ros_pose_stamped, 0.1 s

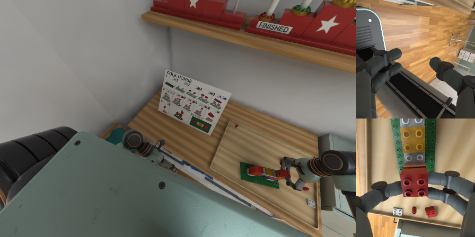R 382 -398 124, -1 0 -100, 99 16 -1, 26, tips 0 -22 129, 12 20 130, -12 20 130. L 192 93 131, -10 -72 -68, -3 -68 73, 39, tips 0 29 146, 12 -28 147, -12 -28 147. Base. Camera 115 26 728, 50 21 -84, 39 -92 0
right_pose: {position: {x: 0.3817, y: -0.3981, z: 0.1238}, orientation: {x: -0.648, y: -0.761, z: 0.001, w: 0.003}}
right_gripper: {position: 0.0257}
right_thumb: {thumb_x: 0.0000, thumb_y: -0.0224, thumb_z: 0.1287}
right_index: {index_x: 0.0115, index_y: 0.0204, index_z: 0.1300}
right_middle: {middle_x: -0.0115, middle_y: 0.0204, middle_z: 0.1302}
left_pose: {position: {x: 0.1923, y: 0.0932, z: 0.1308}, orientation: {x: 0.917, y: -0.034, z: -0.038, w: 0.396}}
left_gripper: {position: 0.0394}
left_thumb: {thumb_x: 0.0000, thumb_y: 0.0290, thumb_z: 0.1456}
left_index: {index_x: 0.0115, index_y: -0.0276, index_z: 0.1466}
left_middle: {middle_x: -0.0115, middle_y: -0.0276, middle_z: 0.1466}
base: {forward: 0.0000, left: 0.0000, turn_left: 0.000}

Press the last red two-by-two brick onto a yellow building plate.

right_pose: {position: {x: 0.3820, y: -0.3977, z: 0.1208}, orientation: {x: -0.649, y: -0.761, z: 0.001, w: 0.003}}
right_gripper: {position: 0.0107}
right_thumb: {thumb_x: 0.0000, thumb_y: -0.0080, thumb_z: 0.1219}
right_index: {index_x: 0.0115, index_y: 0.0084, index_z: 0.1253}
right_middle: {middle_x: -0.0115, middle_y: 0.0076, middle_z: 0.1247}
left_pose: {position: {x: 0.1925, y: 0.0933, z: 0.1308}, orientation: {x: 0.916, y: -0.034, z: -0.038, w: 0.397}}
left_gripper: {position: 0.0392}
left_thumb: {thumb_x: 0.0000, thumb_y: 0.0289, thumb_z: 0.1459}
left_index: {index_x: 0.0115, index_y: -0.0280, index_z: 0.1458}
left_middle: {middle_x: -0.0115, middle_y: -0.0280, middle_z: 0.1458}
base: {forward: -0.0001, left: -0.0001, turn_left: 0.000}
